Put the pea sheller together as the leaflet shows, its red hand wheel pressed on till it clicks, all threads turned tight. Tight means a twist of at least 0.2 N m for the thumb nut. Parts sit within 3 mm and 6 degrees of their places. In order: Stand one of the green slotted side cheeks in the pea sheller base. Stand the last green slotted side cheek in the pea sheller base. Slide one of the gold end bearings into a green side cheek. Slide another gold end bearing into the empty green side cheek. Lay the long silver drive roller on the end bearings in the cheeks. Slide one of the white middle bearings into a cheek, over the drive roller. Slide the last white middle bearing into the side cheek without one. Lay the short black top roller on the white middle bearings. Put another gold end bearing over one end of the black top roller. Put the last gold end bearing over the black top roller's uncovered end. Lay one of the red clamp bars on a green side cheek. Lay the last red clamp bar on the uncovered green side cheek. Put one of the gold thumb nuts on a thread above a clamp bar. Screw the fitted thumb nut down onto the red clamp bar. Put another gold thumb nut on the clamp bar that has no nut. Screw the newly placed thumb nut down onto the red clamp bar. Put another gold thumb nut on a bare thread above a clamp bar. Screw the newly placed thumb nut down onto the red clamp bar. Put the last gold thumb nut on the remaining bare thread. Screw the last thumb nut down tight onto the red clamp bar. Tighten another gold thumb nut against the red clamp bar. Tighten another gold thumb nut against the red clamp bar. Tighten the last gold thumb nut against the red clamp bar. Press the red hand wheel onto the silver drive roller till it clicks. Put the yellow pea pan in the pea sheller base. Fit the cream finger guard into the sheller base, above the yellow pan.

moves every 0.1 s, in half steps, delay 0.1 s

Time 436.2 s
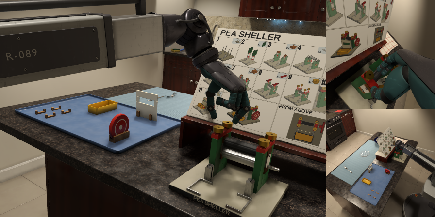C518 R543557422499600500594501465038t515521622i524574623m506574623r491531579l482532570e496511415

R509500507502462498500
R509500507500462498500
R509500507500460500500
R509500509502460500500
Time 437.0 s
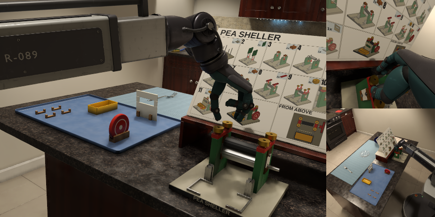C518 R546558425500600500598500520038t515521622i524574623m506574623r491531579l482532570e498511404

R502526502
R502514500
hold
hold
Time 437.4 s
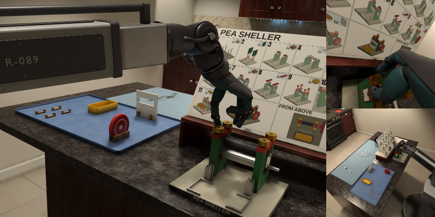C518 R546562425500600500597500525038t515521622i524574623m506574623r491531579l482532570e499515403

hold
R500502502t500503500i500498500m500497500
R500502504t500507500i500494500m500494500
Rt500510500i500491500m500491500
Rt500511500i500490500m500490500
Rt500502500i500498500m500499500r500500499
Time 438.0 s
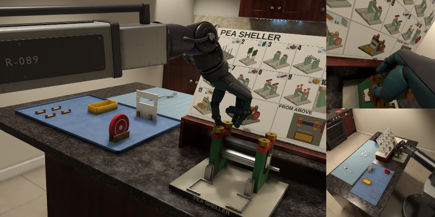C518 R546562426500600500597500524027t515527622i524568623m506568623r491531579l482532570e498515403

Rt501510496i499499499m500498498r500499497l501500498
Rt503520492i499494498m500493496r500499496l501499496
Rt503527488i499489497m499488495r500499496
Ri499490497m499490496r500499496l501499496
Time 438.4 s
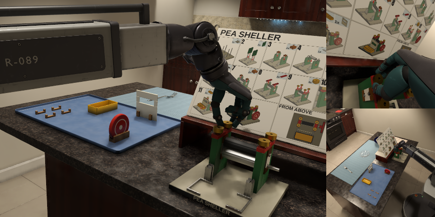C518 R545562426500600500597500524019t515530621i523564622m506564621r492531577l482532568e498515403

R504500502500502500500t504527488i498488496m499488495r500499496l502500496
R504500502500516500500i498488497r500499496l502500496
R504500502500532500500r500499496l501500496
R504500502500548500500r500499496l500499496
